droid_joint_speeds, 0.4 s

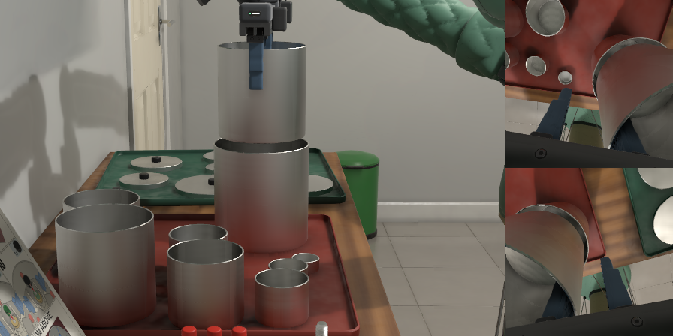R joints 114 34 -89 116 -67 93 -97, 604 -24 299, 0 0 -100, 0 -100 0, 29. L joints -45 136 66 121 120 -83 68, 604 151 298, 0 0 -100, 1 -100 0, 41. Torso joints 488. Base. Camera 486 1470 479, 9 -97 -24, -100 -9 0

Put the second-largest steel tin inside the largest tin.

[-0.03, 0.00, -0.01, 0.02, -0.04, -0.02, 0.01, 0.77, -0.02, 0.00, -0.03, 0.02, -0.03, 0.04, 0.01, 0.66, 0.000, 0.000, 0.000, 0.000]
